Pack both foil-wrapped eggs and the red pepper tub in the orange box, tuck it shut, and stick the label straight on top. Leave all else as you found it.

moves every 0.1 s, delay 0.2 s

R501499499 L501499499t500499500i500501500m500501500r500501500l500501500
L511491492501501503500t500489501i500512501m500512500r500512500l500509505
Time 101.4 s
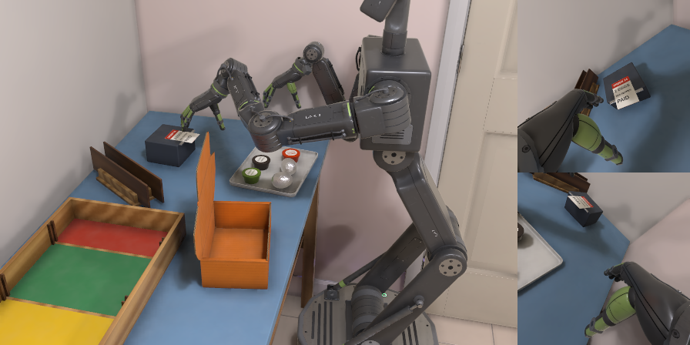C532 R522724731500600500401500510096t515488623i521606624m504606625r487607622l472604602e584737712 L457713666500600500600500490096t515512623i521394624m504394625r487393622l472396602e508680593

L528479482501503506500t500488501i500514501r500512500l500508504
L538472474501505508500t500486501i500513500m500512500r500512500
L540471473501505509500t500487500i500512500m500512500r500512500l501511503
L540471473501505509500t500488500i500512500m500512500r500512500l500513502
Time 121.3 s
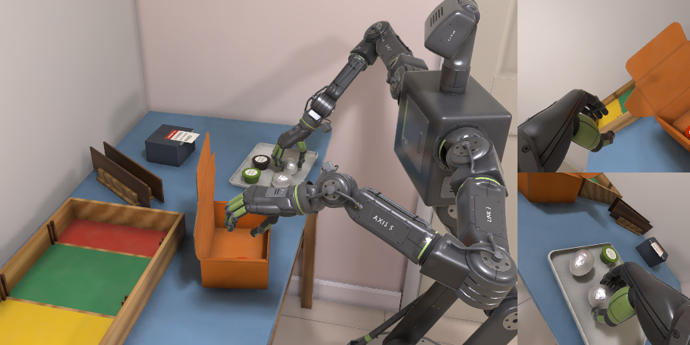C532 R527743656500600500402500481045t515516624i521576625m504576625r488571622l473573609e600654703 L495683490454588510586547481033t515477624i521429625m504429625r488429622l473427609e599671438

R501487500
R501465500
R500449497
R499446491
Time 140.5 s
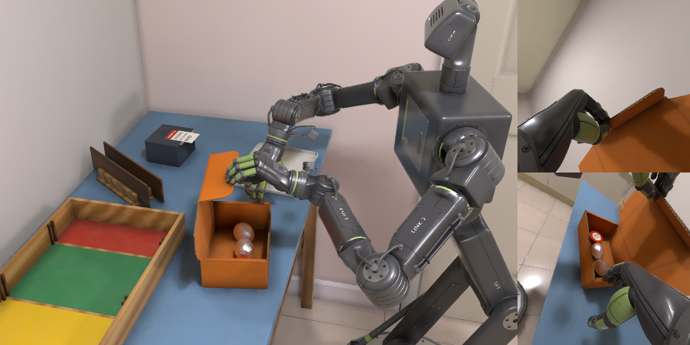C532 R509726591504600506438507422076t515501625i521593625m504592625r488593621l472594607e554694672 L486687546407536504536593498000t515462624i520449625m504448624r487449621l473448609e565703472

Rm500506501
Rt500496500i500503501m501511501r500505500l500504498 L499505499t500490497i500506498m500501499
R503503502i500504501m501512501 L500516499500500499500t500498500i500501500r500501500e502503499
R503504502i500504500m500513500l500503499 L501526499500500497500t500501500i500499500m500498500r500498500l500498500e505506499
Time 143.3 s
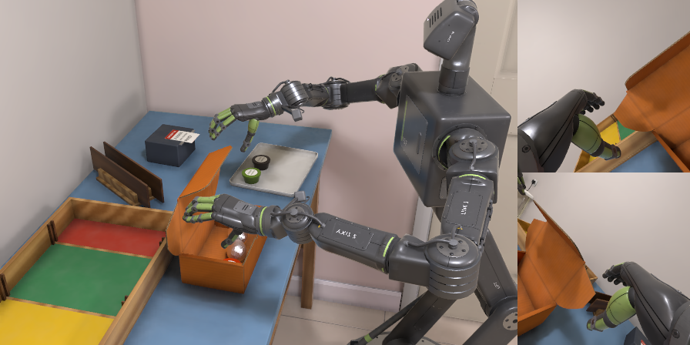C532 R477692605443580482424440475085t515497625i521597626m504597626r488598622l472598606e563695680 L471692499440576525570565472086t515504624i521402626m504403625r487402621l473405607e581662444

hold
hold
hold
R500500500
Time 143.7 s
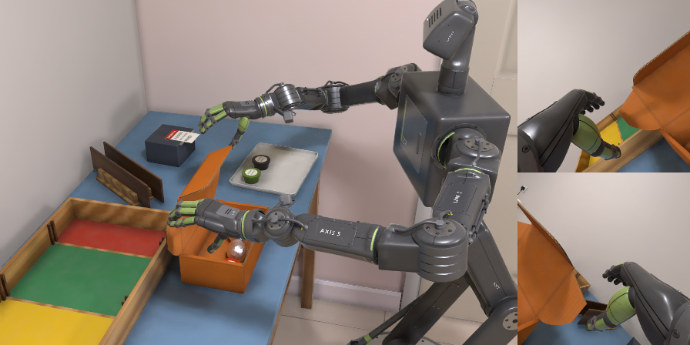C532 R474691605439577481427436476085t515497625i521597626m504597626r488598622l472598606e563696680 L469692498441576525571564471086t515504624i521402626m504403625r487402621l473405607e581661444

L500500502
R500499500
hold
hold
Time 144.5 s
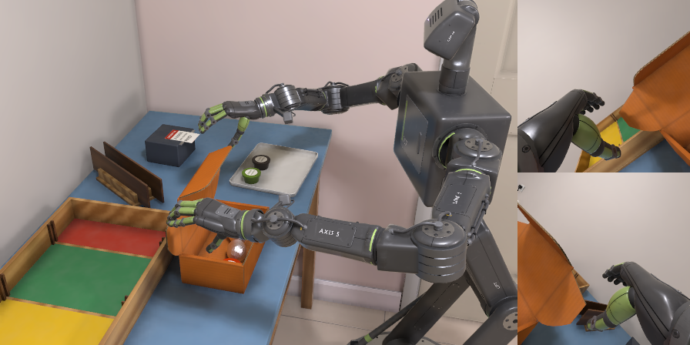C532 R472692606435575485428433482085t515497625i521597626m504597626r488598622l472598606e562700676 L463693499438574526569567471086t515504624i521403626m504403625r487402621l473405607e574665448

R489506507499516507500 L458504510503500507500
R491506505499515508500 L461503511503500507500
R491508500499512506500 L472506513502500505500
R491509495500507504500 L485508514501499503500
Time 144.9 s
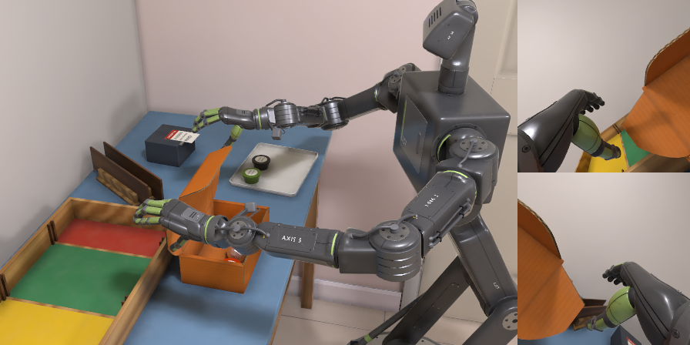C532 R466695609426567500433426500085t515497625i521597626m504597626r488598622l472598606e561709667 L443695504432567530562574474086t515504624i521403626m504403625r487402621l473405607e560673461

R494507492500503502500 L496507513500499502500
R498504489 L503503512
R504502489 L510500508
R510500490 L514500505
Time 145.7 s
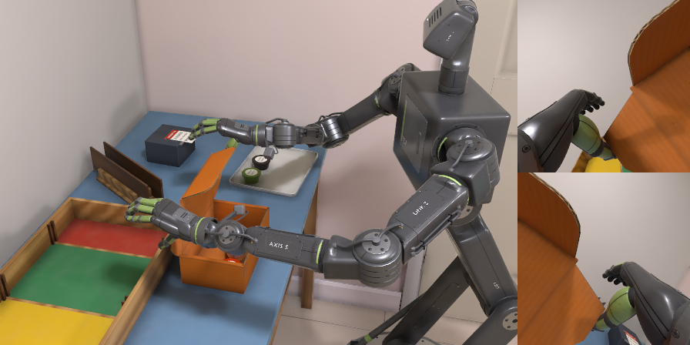C532 R466699603423563507437423506085t511497624i521597626m504597626r488598622l472598606e561715658 L443699511429564530559577475086t512503624i521403626m504403625r487402621l473405607e561683463

R513500481499499495500e493500489 L520500513499502496500t508500501
R507501477499497491500t509500500 L516500520498504492500t509499501
R500503476499495489500t508501500 L511502525496505490500t509499501
R495504477499494488500 L507504527495506489500t507499500
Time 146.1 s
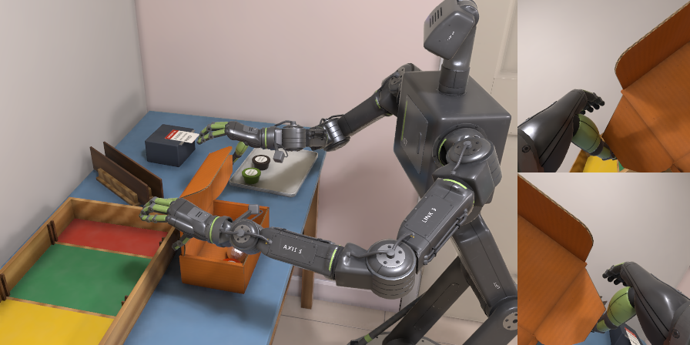C532 R472699596426567506433426505087t513496624i521597626m504597626r488598622l472598606e558715654 L451699514432567530561574472087t512504624i521403626m504403625r487402621l473405607e564681459

R494503482498493490500t504501501 L504504523497508490500t505499500
R495501488497491493500 L502501516499509492500t503499500
R497500491496490494500t501501501 L502500511500510493500t501499500i501501500
R497500491495488494500i500499500 L502500511500512493500
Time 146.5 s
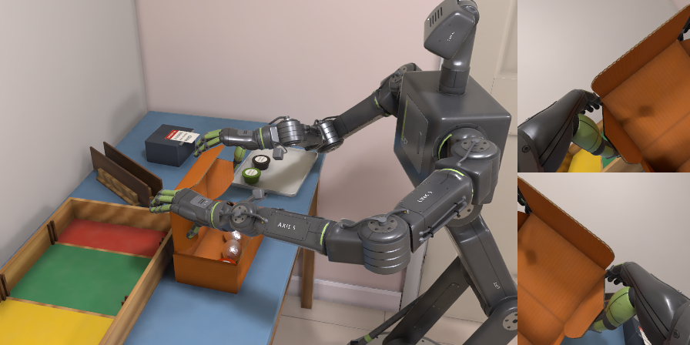C532 R470702587438578497422438499087t518496624i521598626m504597626r488598622l472598606e554713650 L453702523447578533568563461086t518503625i520402625m504403625r487402621l473405607e558661462

R495501490495486493500t499504501i499500500r500495500l500497502 L502500512500514492500t499500500i502502500
R494502489495485493500t499509501i500497500m500499499 L502500516500516490500e479478539
R494501489494485493500t499515502i500495501m500497500 L502501516500515490500t500499500i502503501e481494534
R497500493496491496500t501517501i500492501m500496500 L502501510500509494500e490501520
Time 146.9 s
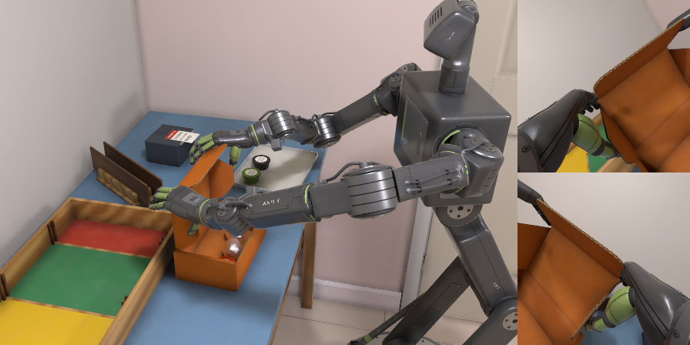C532 R468703582448583481417446487087t515496625i520598626m504597626r488595621l472596607e552709653 L454702528463582543566556450087t516505624i520402625m504403625r487402621l473405607e550644476

Rt501511501i500496501m500498500 Lt500497500
Rt501504500r500498500l499500500 L503499501500501499500t500496501i501501500
Rt501500500i501499500m500499500r500497500l500499500
R501500499t501498499i501500499 Lt501496501
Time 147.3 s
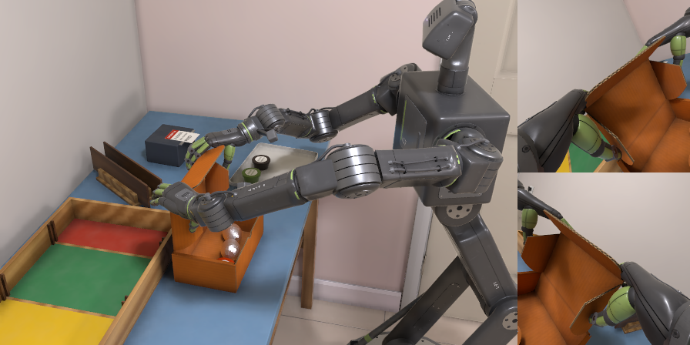C532 R467703580455585471416449480072t514506626i520593626m504594625r488593621l473593608e551707654 L455703531474585546564551442088t515506624i522403626m504403625r487402621l473405607e548644480

Rt502497499m499500500 Lt501495501
Rl499502499
Rt502499500 Li499500500
Rt502493500i500504500m500504500r500508500l499509497 Lt502495501
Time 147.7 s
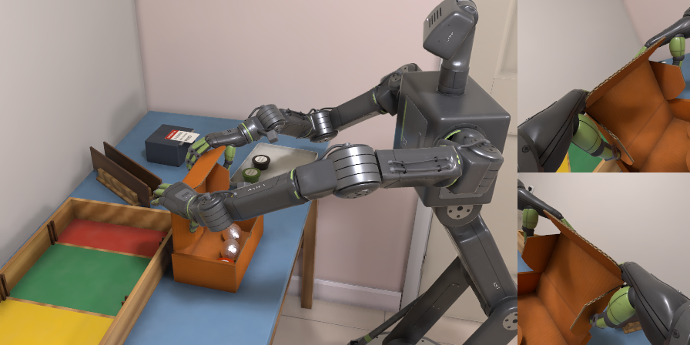C532 R467703579455585471416449480075t513503625i521593625m504593625r488590621l473588609e551707654 L455703532475585546564550442087t515505624i522404625m504403625r487402621l473405607e547644481

R501499500500500500500t502492500 Li499499500
Rt503493500r500506500l499508497 L501499500
R501499500t503496500
Rt504498500l500502499
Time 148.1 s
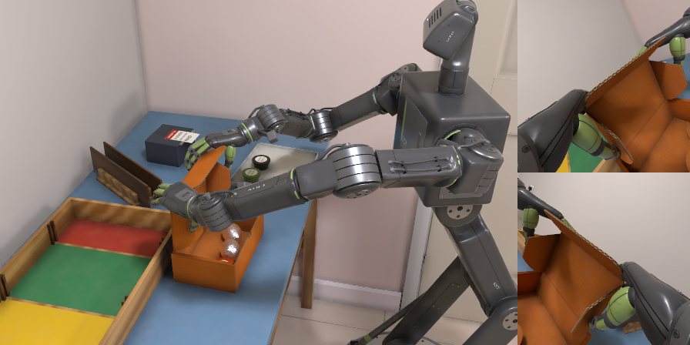C532 R467703579455585471416449480086t513496624i521597625m504597625r488597622l472595607e551707654 L455703532475585546564550442086t515504624i521403625m504403625r487402621l473405607e547644481

hold
R503500499500500501500t503501500 L502500500
R509503496501498506500 L507504499500500501500
R516506494502496511500t503502500 L511509497i500501500e504510487
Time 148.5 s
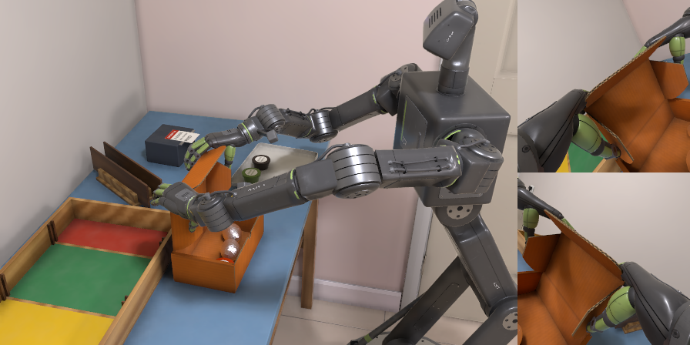C532 R467703579455585472416449480089t514493624i521597625m504597625r488598622l473596606e551708654 L455703532475585546564550442086t515503625i521402625m504403625r487402621l473405607e547644481

R517506494503496514500 L513512497e505515484
R514505495504496514500t503502500 L511513497501501500500t501498500e504516488
R513506495504496514500 L509514497e504516490
R513507496503496514500 L508515497500500500500e504516490
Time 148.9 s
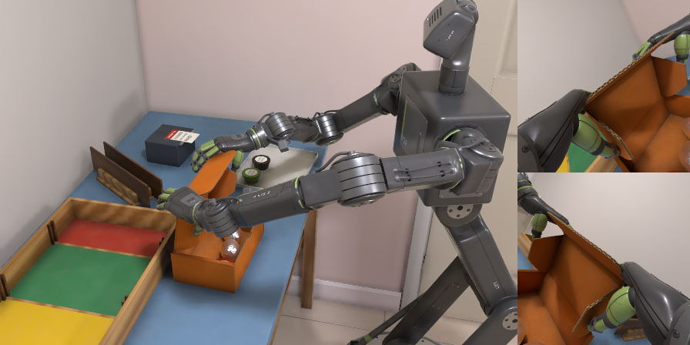C532 R472705577443577472427437473088t515495624i521598625m504597625r488598622l473596607e558713657 L459707530474585546563551442083t516501625i521403625m504403625r487402621l473405607e550648474

R516510495503496513500 L507516496t500501500e503516492
R520514496503496511500t501503501 L506516495e502517494
R527520498502497506500i501498501 L503516493t500502500e502517496
R530523501 L501515492e500514499
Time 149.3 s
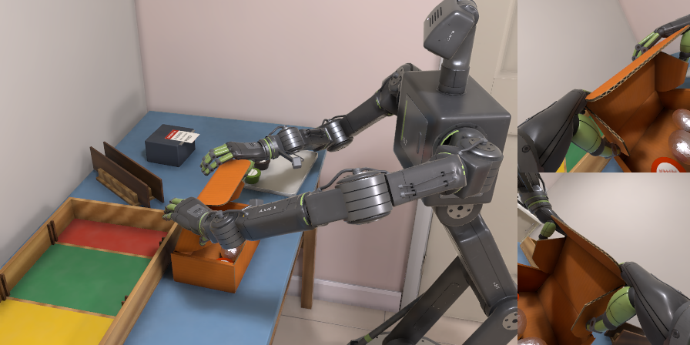C532 R478708575431566472443425466087t516496624i521598625m504597625r488598622l473596607e567720658 L462713528474585547563551441083t515501625i521403625m504403625r487402621l473404607e552654470

R520516502 L501508496t501502500
Rt501501500i500497500 L501501499
Ri499497500
hold
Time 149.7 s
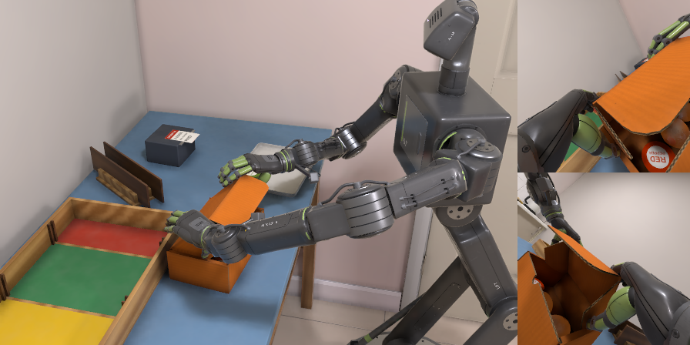C532 R487715574429564471446424463085t516498625i522598626m504597625r488598622l473596607e575724659 L462718526475585547563551441086t515503625i521403625m504403625r487402621l472404607e552658469

Rt500499500
Rt499499500
Rt499499500
L502497501
Ri500500501
hold
Ri500499500 L501499500
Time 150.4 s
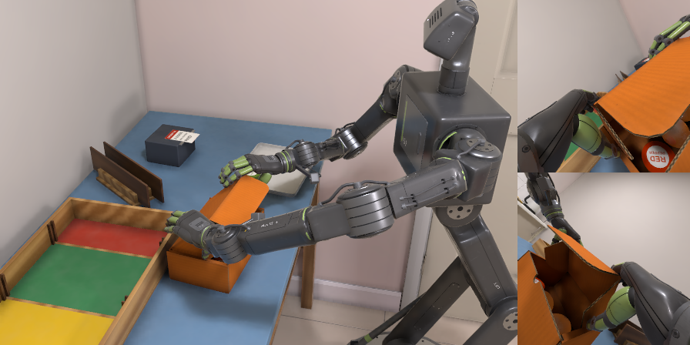C532 R487715575429564471446424464085t515497625i521596625m504597625r488598622l473596606e575724659 L462718526475585547563551441086t515504625i521403625m504403625r487402621l472404607e552657469

Ri500498500
hold
L498497502500499502500
L494494503499497504500
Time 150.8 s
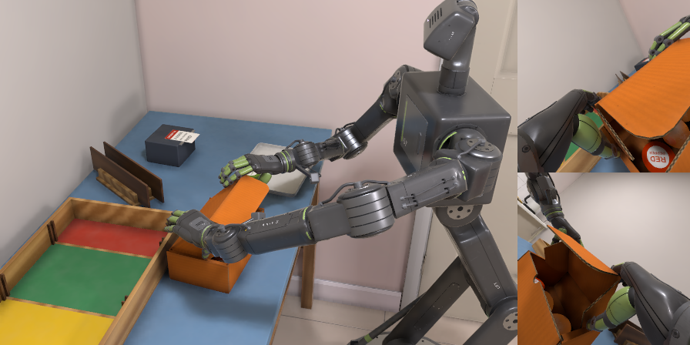C532 R487715575429564471446424464085t515497625i521597626m504597625r488598622l473596606e575724659 L462718526475585547563551441086t515504625i521403625m504403625r487402621l472404607e552657469

L489491503498495507500e497501503
L485488503498492509500e498502502
L483487504497490509500e499502502
L483487502494489508500e499502502
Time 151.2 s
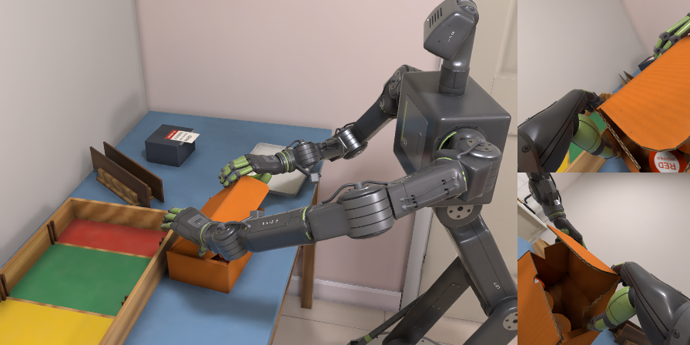C532 R487715575429564471446424464085t515497625i521597626m504597625r488598622l473596606e575724659 L458715526465583543562555444086t515504625i521403625m504403625r487402621l472404607e552658469

L484487501492488507500e499502502
L488490500490488505500e498502503
L493494499488489501500e498504502
L499496497488490496500e499504501
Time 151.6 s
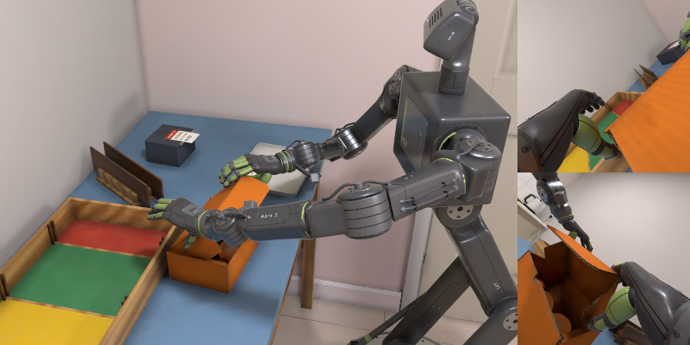C532 R487715575429564471446424464085t515497625i521597626m504597625r488598622l473596606e575724659 L449710526450582528565557450086t515504625i521403625m504403625r487402621l472404607e552658469

L502491492491490493500e501506498
L508488490494491489500e503505496
L515488491496494486500e503504495
Ri500500499 L521487494497498485500e504504496
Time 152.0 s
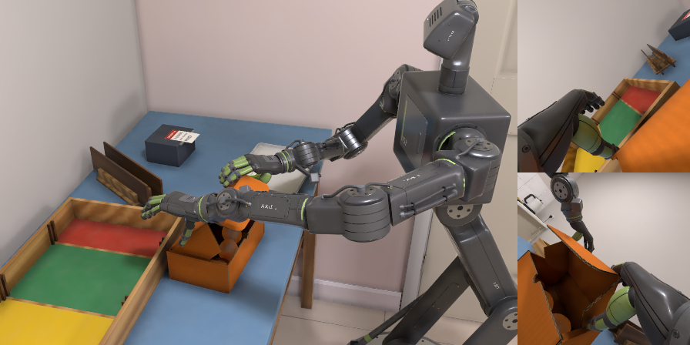C532 R487715575429564471446424464085t515497625i521597626m504597625r488598622l473596606e575724659 L449708523454589508577544453086t515504625i521403625m504403625r487402621l472404607e553661468

L525487496497502485500e504505495
L527487498498505485500e504506496
Ri500500501 L528486500499507486500e504504496
Ri500500501 L527487501499508489500e504502496
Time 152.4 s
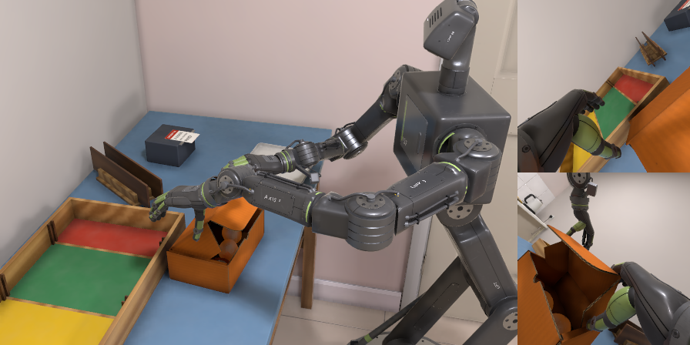C532 R487715575429564471446424464085t515497625i521597625m504597625r488598622l473596606e575724659 L459703520475597503584523452086t515504625i521403625m504403625r487402621l472404607e555663466

L525488501500508491500e501502498
L520488501500507493500e501502499
L514492500500506495500e500501500
L508495500e499502501
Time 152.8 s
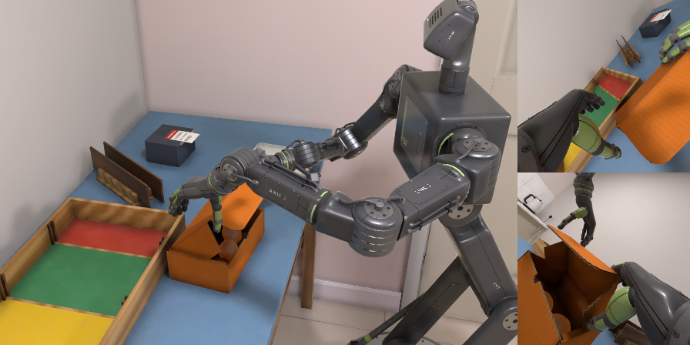C532 R487715575429564471446424464086t515497625i521598625m504597625r488598622l473596606e575724659 L470698520491599504581510442086t515504625i521403625m504403625r487402621l472404607e556663464

L504498500500501499500
Ri500498501
L501498501
hold
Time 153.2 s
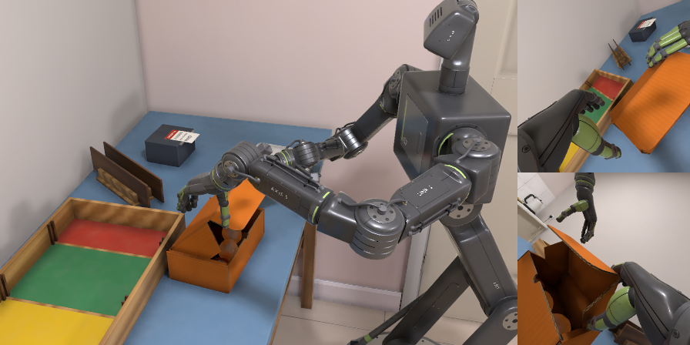C532 R487715575429564471446424464086t515497625i521598625m504597625r488598622l473596606e575724659 L473696520495600504579507438086t515504625i521403625m504403625r487402621l472404607e557664463

Ri500498500
Lt500501500i500498500m500499500r500499500l500497499
L505501514498499498500t500506499i500496500m500493500r500493500l500493496
L513504535495497494500i500496500
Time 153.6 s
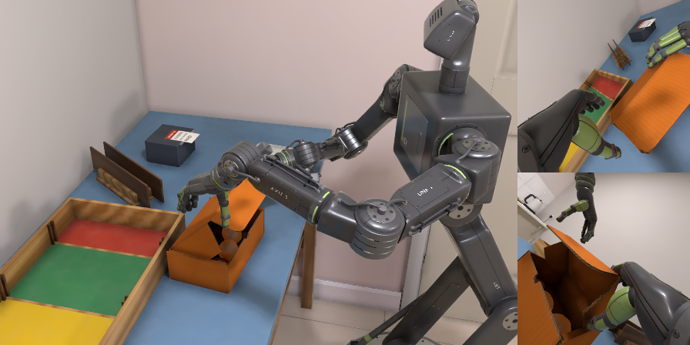C532 R488715575429564471446424464085t515497625i521596626m504597625r488598622l473596606e575724659 L473696520495600504579507439087t515504625i521403625m504403625r487402621l472404606e556664464

L518507548493495491500i500496500
L518510550493495491500
L515513540495497494500e484496524
L511518526499498498500e493503512
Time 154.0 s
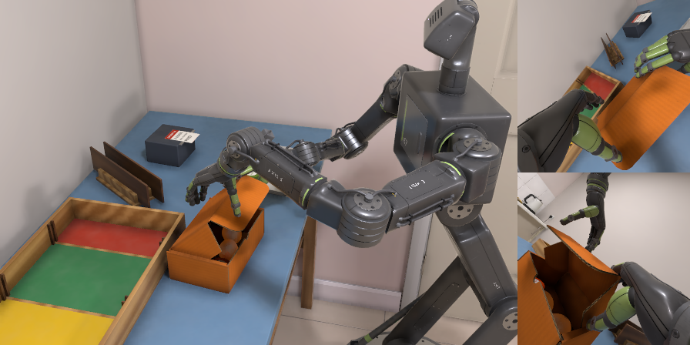C532 R487715575429564471446424464085t515497625i521596626m504597625r488598622l473596606e575724659 L480700538506600496582493443096t515510624i521397625m504396625r487395622l472397603e549661473

L505519514501499501500
R502499499 L500519506502500503500
Ri501500500 L497517503502501503500
L496517502502500503500
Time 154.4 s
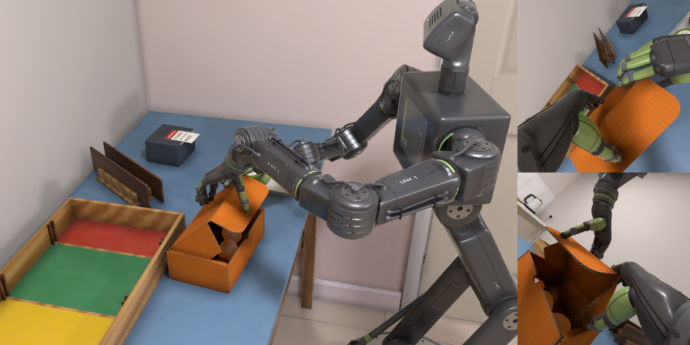C532 R488715575429564471446424464085t515497625i521596626m504597625r488598622l473596606e575724659 L482708546506600496583492445096t514511623i521397625m504396625r487395621l472397603e547664476

Ri500501500 L496515502501500501500
L498512501499500499500
L500508501499500498500
L501503500t501498501
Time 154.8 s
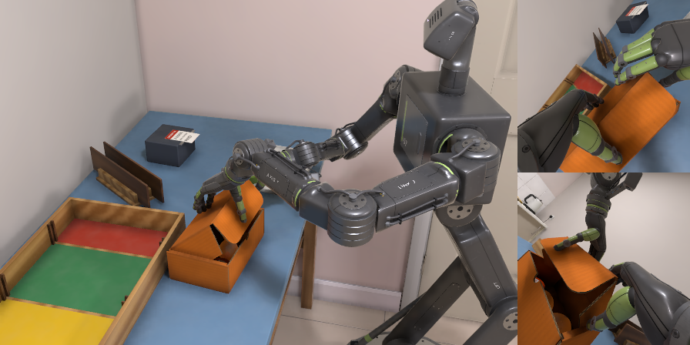C532 R488715575429564471446424464085t515497625i521597626m504597625r488598622l473596606e575724659 L480714546505600496583493445096t515512623i521397625m504396625r487395621l472397603e547668478

Lt501497501
Lt502496501
Ll500502501
Lt504481501
Lt505475501
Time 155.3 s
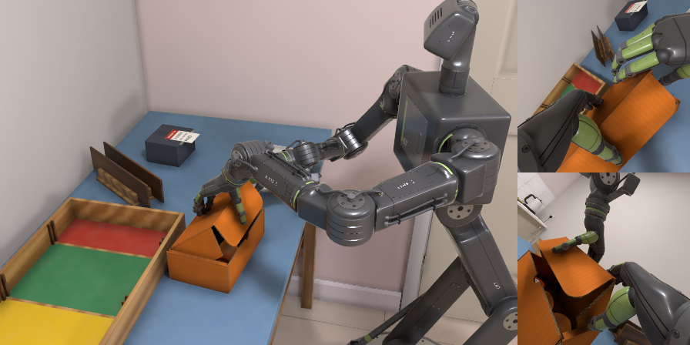C532 R488715575429564471446424464085t515497625i521597626m504597625r488598622l473596606e575724659 L480715547506600496583493444096t515512623i521396625m504396625r487395621l472397603e547668478

Lt506472499
Lt505468494
Lt504468493
Lt503476495
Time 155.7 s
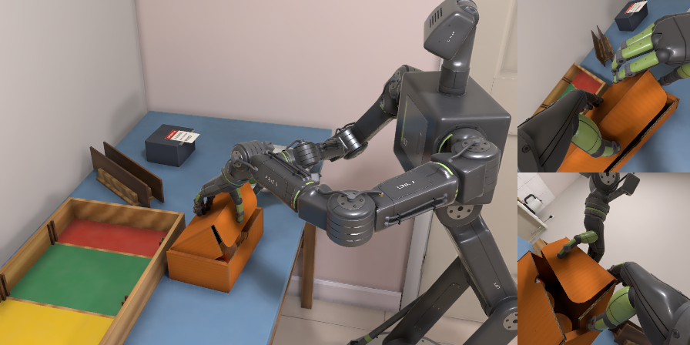C532 R488715575429564471446424464085t515497625i521597626m504597625r488598622l473596606e575724659 L480715546506600496583493444081t519491624i521394624m504396625r487395621l473399604e547668478

Lt502492501
L502501501499500499500
hold
Lt497525501
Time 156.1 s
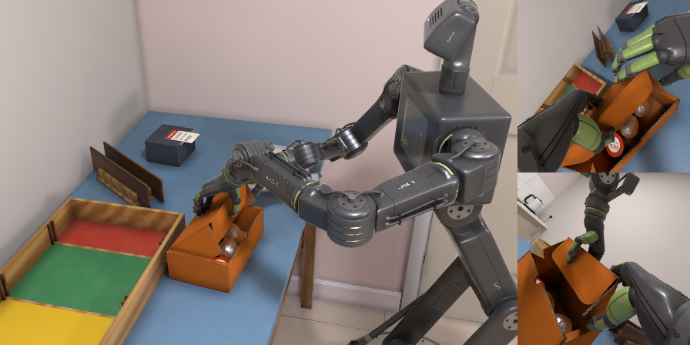C532 R488715575429564471446424464085t515497625i521597626m504597625r488598622l473596606e575724659 L480715546505600497583494444065t521473622i521393624m504395625r487395621l473399604e547668478

Lt496532500
Lt494532499
Lt494518498
Lt496503500
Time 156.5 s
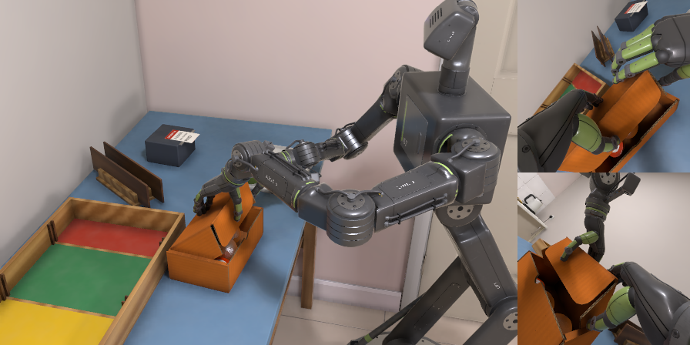C532 R488715575429564471446424464085t515497625i521597626m504597625r488598622l473596606e575724659 L480715547506600496583493445091t519501624i521394624m504396625r487395621l473399604e547668478

Lt499494501
hold
Lt502483502
Lt504466500
